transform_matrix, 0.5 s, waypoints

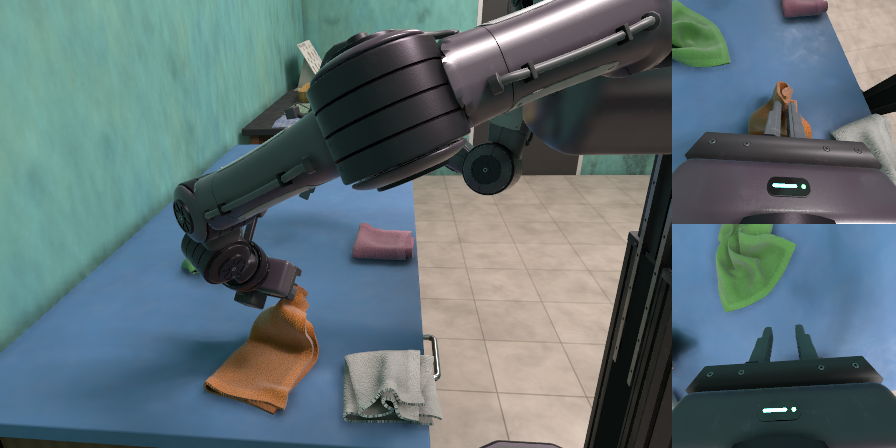R 517 -287 915, 38 -4 -93, -12 -99 0, 32. L 502 45 865, -21 -68 -70, -95 30 0, 8. Base. Camera 324 715 1285, 12 -91 -41, -99 -12 -4
right matrix: 0.919 -0.122 0.376 0.517 -0.114 -0.993 -0.041 -0.287 0.378 -0.005 -0.926 0.915; gripper: 0.032
left matrix: -0.209 -0.955 -0.212 0.502 -0.671 0.297 -0.679 0.045 0.711 0.000 -0.703 0.865; gripper: 0.008
base: 0.000 0.000 0.000

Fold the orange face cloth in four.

right matrix: 0.919 -0.122 0.376 0.517 -0.115 -0.993 -0.041 -0.287 0.378 -0.005 -0.926 0.915
left matrix: -0.170 -0.953 -0.251 0.513 -0.532 0.303 -0.791 0.084 0.830 0.000 -0.558 0.869; gripper: 0.006
